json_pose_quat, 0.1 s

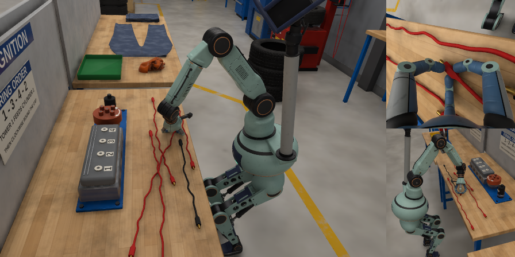R 347 -80 6, -21 -57 -80, 26 76 -60, 19, tips 0 -20 131, 14 6 132, -16 5 131. Base. Camera 514 1176 834, -17 -82 -54, -98 16 6
{"arm": {"position": [0.347, -0.080, 0.006], "rotation": [0.057, -0.158, -0.935, 0.312], "gripper": 0.019, "thumb": [0.000, -0.020, 0.131], "index": [0.014, 0.006, 0.132], "middle": [-0.016, 0.005, 0.131]}, "base": [0.000, 0.000, 0.000]}

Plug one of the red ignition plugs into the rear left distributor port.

{"arm": {"position": [0.345, -0.082, 0.004], "rotation": [0.060, -0.157, -0.935, 0.313], "gripper": 0.004, "thumb": [0.000, -0.018, 0.131], "index": [0.010, 0.006, 0.130], "middle": [-0.011, 0.006, 0.130]}}
